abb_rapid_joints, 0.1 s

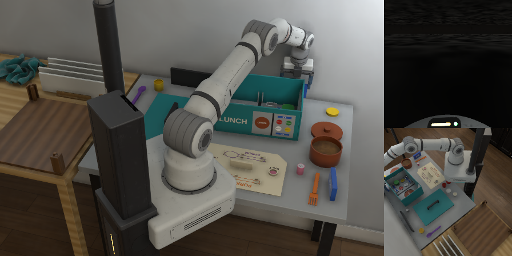R joints -21 66 53 5 53 -27, 756 282 84, 10 10 -99, 71 -70 0, 100. Torso joints 562. Base. Camera -502 -896 1177, 43 66 -62, 84 -55 -1
MoveAbsJ [-21.0,66.5,53.4,4.5,52.7,-27.0], vmax, fine, tool0;
g_MoveTo 99.6;
Set_torso [562.2];
Set_base [0.0,0.0,0.0];

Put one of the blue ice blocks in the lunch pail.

MoveAbsJ [-20.9,62.2,54.7,4.3,55.8,-26.7], vmax, fine, tool0;
g_MoveTo 89.0;
